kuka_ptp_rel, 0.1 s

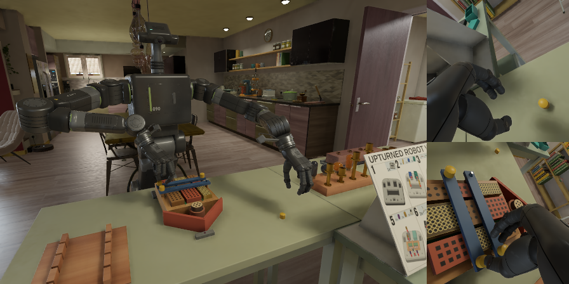R joints 75 53 -99 132 -141 59 -123, 358 -113 109, -1 -2 -100, 82 57 -1, 28, tips 16 26 125, 24 69 126, 6 69 125, -10 41 66, -21 39 59. L joints 66 35 -68 66 47 -58 38, 653 260 101, 0 0 -100, -100 -6 0, 35, tips 15 -22 124, 24 -72 125, 6 -72 125, -10 -40 66, -21 -39 60. Torso joints 357. Base. Camera 1147 -336 462, -84 47 -26, 49 87 -1

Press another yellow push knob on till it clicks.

R: PTP_REL {A1 -0.44, A2 0.82, A3 -0.03, A4 1.31, A5 -1.73, A6 0.38, A7 0.52}
R: GRIP(27.3)
L: PTP_REL {A1 -0.02, A2 0.08, A3 0.00, A4 0.19, A5 -0.06, A6 -0.05, A7 0.11}
L: GRIP(35.4)
